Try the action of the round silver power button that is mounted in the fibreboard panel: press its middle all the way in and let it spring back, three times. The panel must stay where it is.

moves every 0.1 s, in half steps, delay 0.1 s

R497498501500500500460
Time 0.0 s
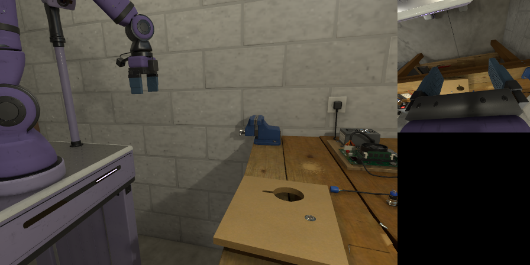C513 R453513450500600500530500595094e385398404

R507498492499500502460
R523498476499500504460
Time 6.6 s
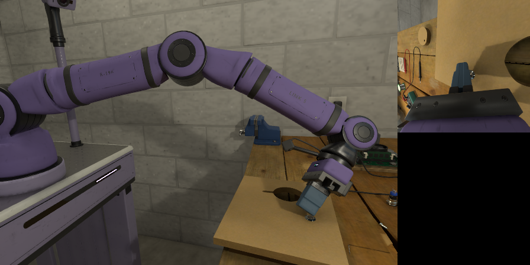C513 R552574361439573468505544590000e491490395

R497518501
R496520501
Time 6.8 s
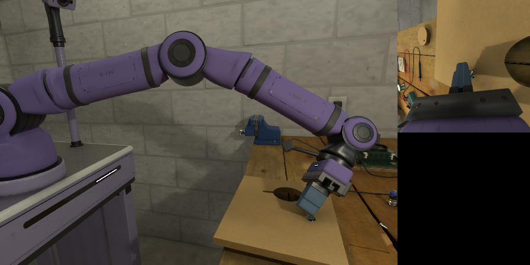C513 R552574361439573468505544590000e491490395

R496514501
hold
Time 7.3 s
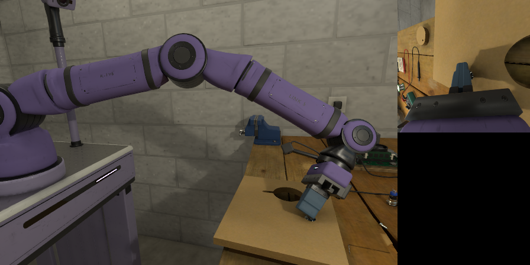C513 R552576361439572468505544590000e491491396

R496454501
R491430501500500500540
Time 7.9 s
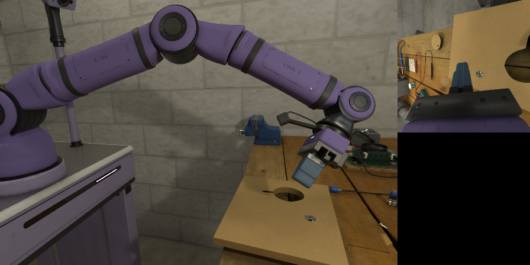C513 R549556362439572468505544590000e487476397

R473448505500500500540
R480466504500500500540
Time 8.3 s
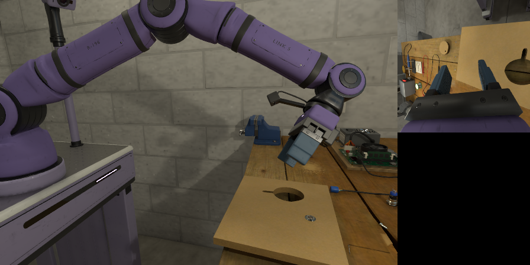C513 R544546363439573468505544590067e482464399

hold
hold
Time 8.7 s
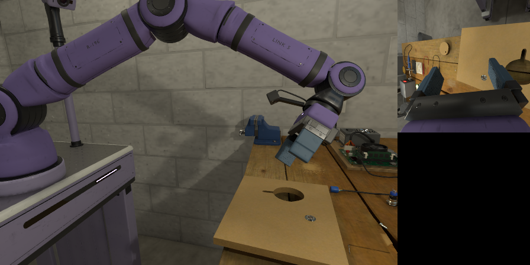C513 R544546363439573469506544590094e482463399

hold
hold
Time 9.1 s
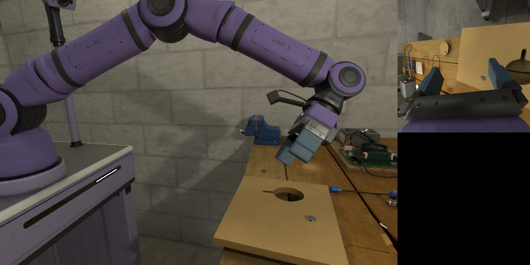C513 R544546363439573469506544590094e482463399

hold
hold
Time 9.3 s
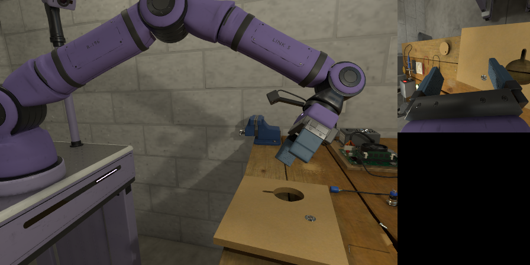C513 R544546363439573469506544590094e482463399

done
